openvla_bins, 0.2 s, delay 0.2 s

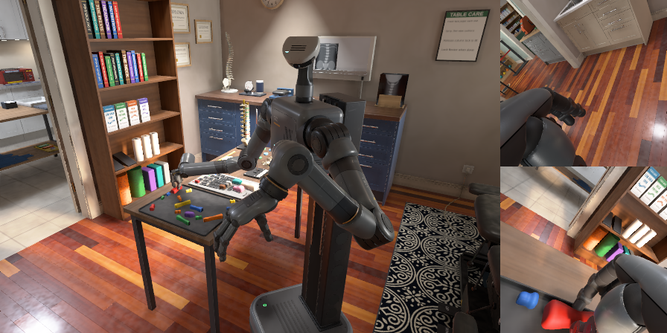R -423 117 1769, -4 91 42, -68 -33 65, 2, tips 16 33 123, 25 59 125, 6 44 72, -13 40 64. L -13 173 700, 1 92 39, 95 -13 29, 96, tips 17 13 122, 29 -106 123, 6 -107 125, -18 -107 121. Base. Camera 833, -1 -92 -39

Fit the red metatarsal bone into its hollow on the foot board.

144 119 129 128 98 115 0 128 128 128 128 128 128 128 128 127 128 128 127 128 128 128 128 128 128 255 128 128 128 128 128 128 128 128 128 128 128 128 128 128 128
